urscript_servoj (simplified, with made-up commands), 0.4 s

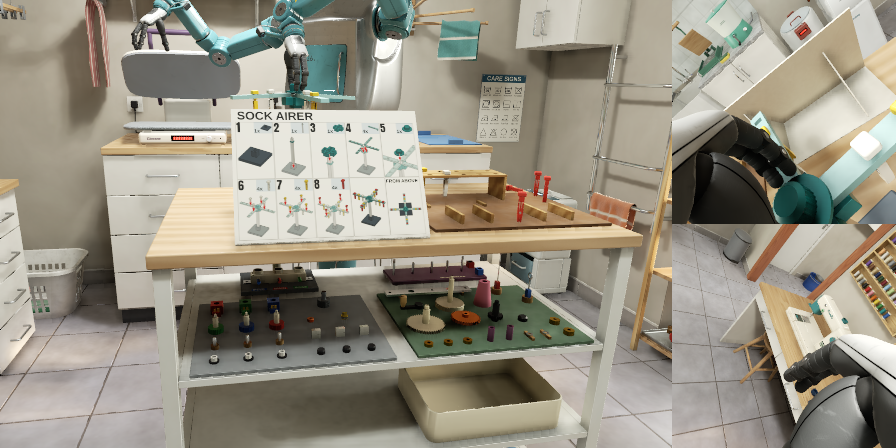R joints 21 68 26 97 70 -100 -3, 389 -552 1311, 0 0 -100, 100 0 0, 96, tips 15 -12 123, 21 106 124, 4 106 125. L joints 116 19 -120 110 84 -93 145, 434 155 1195, 0 0 -100, -50 -86 0, 49, tips 15 -15 124, 24 -79 126, 6 -78 125. Torso joints 499. Base. Camera 1560 1115 1208, -78 -56 -27, -59 81 2
right: servoj([0.3700, 1.1826, 0.4574, 1.6909, 1.2155, -1.7392, -0.0560])
right: rq_move(0)
right: set_thumb([0.015, -0.012, 0.123])
right: set_index([0.021, 0.106, 0.124])
right: set_middle([0.004, 0.106, 0.125])
left: servoj([2.0263, 0.3372, -2.0987, 1.9257, 1.4647, -1.6209, 2.5393])
left: rq_move(126)
left: set_thumb([0.015, -0.015, 0.124])
left: set_index([0.024, -0.079, 0.126])
left: set_middle([0.006, -0.078, 0.125])
set_torso([0.499])
set_base([0.000, 0.000, 0.0000])

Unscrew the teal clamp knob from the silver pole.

right: servoj([0.3743, 1.1859, 0.4537, 1.6894, 1.2174, -1.7395, -0.0550])
left: servoj([2.1157, 0.6244, -2.1923, 2.2133, 1.0475, -1.1886, 1.8579])
left: rq_move(127)
left: set_index([0.024, -0.079, 0.125])
left: set_middle([0.006, -0.079, 0.125])
set_torso([0.498])
